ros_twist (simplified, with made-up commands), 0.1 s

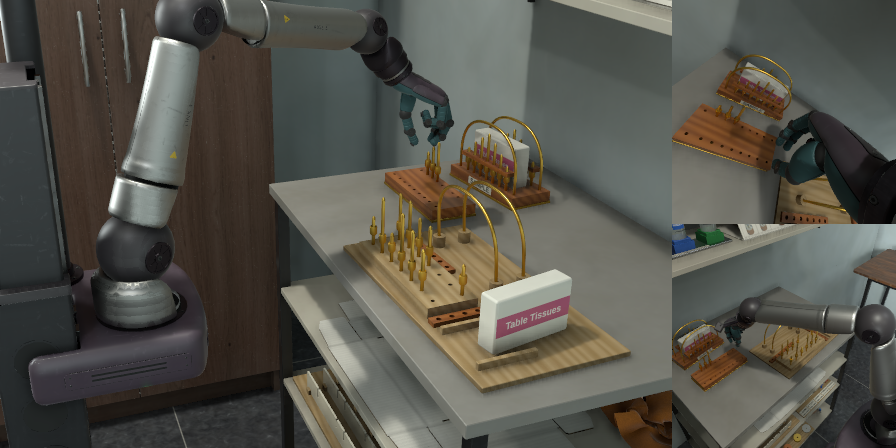R 619 187 153, 2 0 -100, 99 -13 2, 20, tips 15 30 124, 24 65 125, 6 65 125, -10 40 66, -21 39 59. Base. Camera -50 -1225 668, 30 86 -41, 94 -33 0

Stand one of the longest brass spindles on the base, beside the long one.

twist: {linear: {x: -0.158, y: -0.187, z: 0.002}, angular: {x: -0.05, y: 0.02, z: 0.09}}
gripper: {position: 0.020}
thumb: {thumb_x: 0.000, thumb_y: 0.000, thumb_z: 0.000}
index: {index_x: 0.000, index_y: 0.000, index_z: 0.000}
middle: {middle_x: 0.000, middle_y: 0.000, middle_z: 0.000}
ring: {ring_x: 0.000, ring_y: 0.000, ring_z: 0.000}
little: {little_x: 0.000, little_y: 0.000, little_z: 0.000}
cmd_vel: {linear: {x: 0.000, y: 0.000}, angular: {z: 0.00}}
